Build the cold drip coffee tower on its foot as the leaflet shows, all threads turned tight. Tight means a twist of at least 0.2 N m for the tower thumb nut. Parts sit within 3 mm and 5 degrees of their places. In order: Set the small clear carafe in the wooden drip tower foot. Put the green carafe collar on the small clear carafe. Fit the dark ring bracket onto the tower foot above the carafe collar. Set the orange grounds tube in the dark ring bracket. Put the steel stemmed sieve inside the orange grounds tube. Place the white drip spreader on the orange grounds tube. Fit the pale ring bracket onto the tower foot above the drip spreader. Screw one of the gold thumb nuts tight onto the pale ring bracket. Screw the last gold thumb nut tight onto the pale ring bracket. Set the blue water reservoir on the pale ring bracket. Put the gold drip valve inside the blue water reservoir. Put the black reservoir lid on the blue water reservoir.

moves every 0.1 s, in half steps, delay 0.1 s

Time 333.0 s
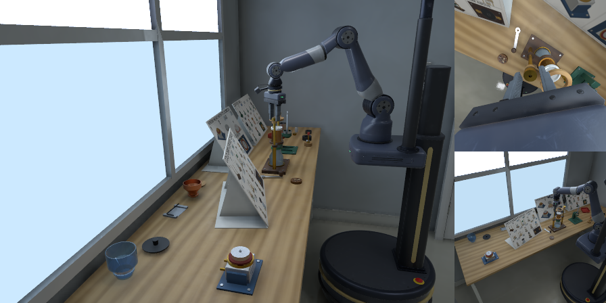C519 R555597644499600499435500576038e633506647

R501498501500392500500
R501500501500390500500
R503500500500390500500
R503498500499388501500
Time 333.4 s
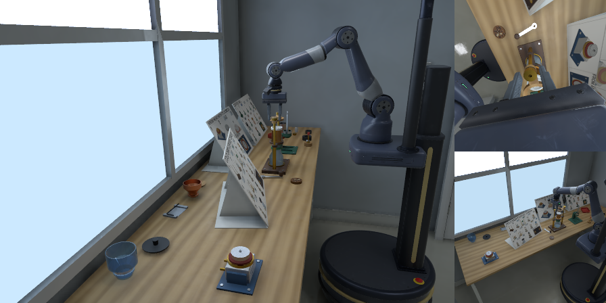C519 R554597644500600499400500504038e633507647

R501498501499390501500
R503498503501390501500
R501498501501390501500
R503498500500390500500
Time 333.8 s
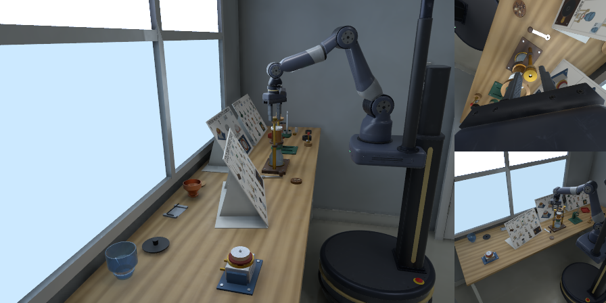C519 R555597644499600499423499437038e633506647

R501500501500390500500
R501500501500390500500
R501498501500390500500
R501498501500390500500
